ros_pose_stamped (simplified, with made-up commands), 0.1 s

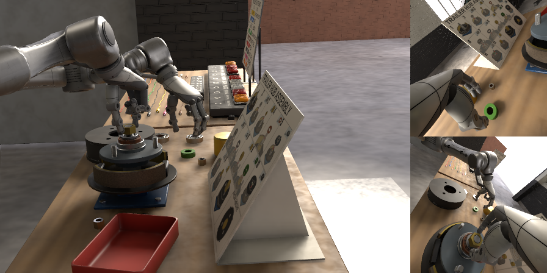R 592 2 173, -1 -1 -100, 48 88 -1, 24, tips 14 23 134, 16 79 135, 7 47 79, -10 44 71. L 709 256 80, -1 0 -100, -87 49 0, 54, tips 13 -15 134, 26 -86 136, 7 -86 135, -11 -43 71. Base. Camera 789 -1104 487, -2 95 -30, 100 1 -4
right_pose: {position: {x: 0.5923, y: 0.0023, z: 0.1726}, orientation: {x: -0.247, y: -0.969, z: 0.004, w: 0.003}}
right_gripper: {position: 0.0243}
right_thumb: {thumb_x: 0.0140, thumb_y: 0.0226, thumb_z: 0.1339}
right_index: {index_x: 0.0163, index_y: 0.0793, index_z: 0.1352}
right_middle: {middle_x: 0.0069, middle_y: 0.0469, middle_z: 0.0795}
right_ring: {ring_x: -0.0104, ring_y: 0.0437, ring_z: 0.0707}
left_pose: {position: {x: 0.7090, y: 0.2558, z: 0.0801}, orientation: {x: 0.505, y: -0.863, z: -0.001, w: 0.003}}
left_gripper: {position: 0.0544}
left_thumb: {thumb_x: 0.0128, thumb_y: -0.0154, thumb_z: 0.1337}
left_index: {index_x: 0.0257, index_y: -0.0864, index_z: 0.1356}
left_middle: {middle_x: 0.0073, middle_y: -0.0856, middle_z: 0.1352}
left_ring: {ring_x: -0.0108, ring_y: -0.0430, ring_z: 0.0712}
base: {forward: 0.0000, left: 0.0000, turn_left: 0.000}

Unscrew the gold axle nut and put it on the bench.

right_pose: {position: {x: 0.5921, y: 0.0031, z: 0.1718}, orientation: {x: -0.447, y: -0.895, z: 0.001, w: 0.002}}
right_gripper: {position: 0.0154}
right_thumb: {thumb_x: 0.0150, thumb_y: 0.0297, thumb_z: 0.1339}
right_index: {index_x: 0.0163, index_y: 0.0703, index_z: 0.1352}
right_middle: {middle_x: 0.0062, middle_y: 0.0470, middle_z: 0.0792}
left_pose: {position: {x: 0.7093, y: 0.2560, z: 0.0798}, orientation: {x: 0.505, y: -0.863, z: -0.001, w: 0.003}}
left_gripper: {position: 0.0542}
left_thumb: {thumb_x: 0.0130, thumb_y: -0.0157, thumb_z: 0.1338}
left_index: {index_x: 0.0256, index_y: -0.0857, index_z: 0.1356}
left_middle: {middle_x: 0.0072, middle_y: -0.0853, middle_z: 0.1352}
left_ring: {ring_x: -0.0108, ring_y: -0.0430, ring_z: 0.0713}
